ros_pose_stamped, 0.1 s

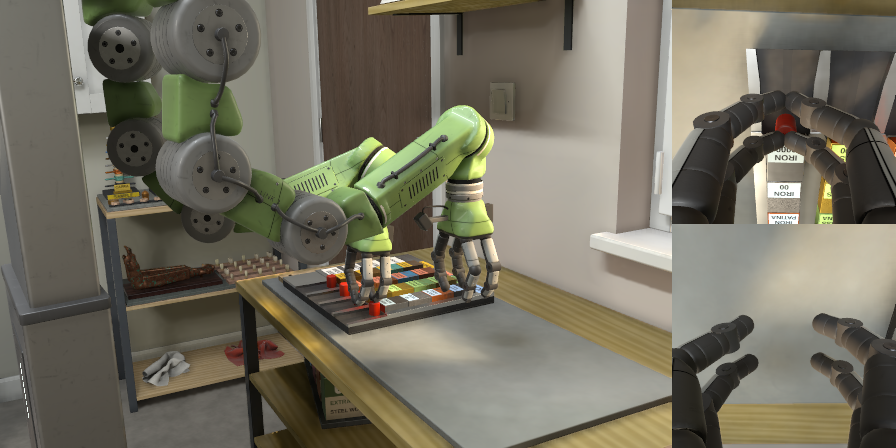R 492 -200 124, 0 0 -100, 8 100 0, 46, tips 19 -31 147, 18 31 147, -18 31 147, -18 -31 147. L 421 -1 65, -9 0 -100, 9 100 -1, 0, tips 18 7 146, 18 -6 146, -18 -6 144, -18 7 144. Base. Camera -228 -1062 498, 47 85 -23, 87 -49 -4
right_pose: {position: {x: 0.4923, y: -0.2004, z: 0.1244}, orientation: {x: 0.042, y: 0.999, z: -0.001, w: 0.002}}
right_gripper: {position: 0.0458}
right_thumb: {thumb_x: 0.0187, thumb_y: -0.0311, thumb_z: 0.1467}
right_index: {index_x: 0.0184, index_y: 0.0307, index_z: 0.1469}
right_middle: {middle_x: -0.0184, middle_y: 0.0310, middle_z: 0.1468}
right_ring: {ring_x: -0.0184, ring_y: -0.0313, ring_z: 0.1467}
left_pose: {position: {x: 0.4209, y: -0.0010, z: 0.0648}, orientation: {x: -0.043, y: -0.998, z: 0.001, w: 0.043}}
left_gripper: {position: 0.0000}
left_thumb: {thumb_x: 0.0184, thumb_y: 0.0073, thumb_z: 0.1458}
left_index: {index_x: 0.0184, index_y: -0.0057, index_z: 0.1463}
left_middle: {middle_x: -0.0184, middle_y: -0.0057, middle_z: 0.1439}
left_ring: {ring_x: -0.0184, ring_y: 0.0075, ring_z: 0.1438}
base: {forward: 0.0000, left: 0.0000, turn_left: 0.000}

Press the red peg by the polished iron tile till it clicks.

right_pose: {position: {x: 0.4941, y: -0.2005, z: 0.1234}, orientation: {x: 0.042, y: 0.999, z: -0.002, w: 0.001}}
right_gripper: {position: 0.0459}
right_index: {index_x: 0.0184, index_y: 0.0308, index_z: 0.1468}
right_middle: {middle_x: -0.0184, middle_y: 0.0310, middle_z: 0.1470}
right_ring: {ring_x: -0.0184, ring_y: -0.0312, ring_z: 0.1468}
left_pose: {position: {x: 0.4159, y: 0.0027, z: 0.0471}, orientation: {x: -0.043, y: -0.997, z: -0.003, w: 0.062}}
left_thumb: {thumb_x: 0.0184, thumb_y: 0.0048, thumb_z: 0.1452}
left_index: {index_x: 0.0184, index_y: -0.0017, index_z: 0.1446}
left_middle: {middle_x: -0.0184, middle_y: -0.0023, middle_z: 0.1444}
left_ring: {ring_x: -0.0184, ring_y: 0.0048, ring_z: 0.1448}
